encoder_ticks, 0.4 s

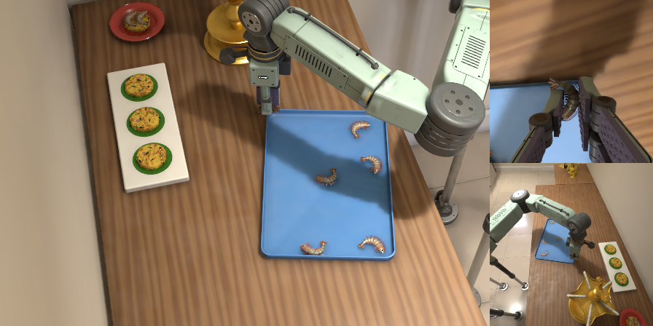R joints -74 93 77 114 -98 -101 148, 645 123 886, -1 0 -100, -18 -98 1, 14. Torso joints 618. Base. Camera 695 1163 2106, 0 -59 -81, -100 5 -4
1211,3104,2926,3350,928,904,3735,14,618,0,0,2048

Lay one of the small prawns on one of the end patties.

1398,3144,2955,3126,939,915,3724,12,616,0,0,2048
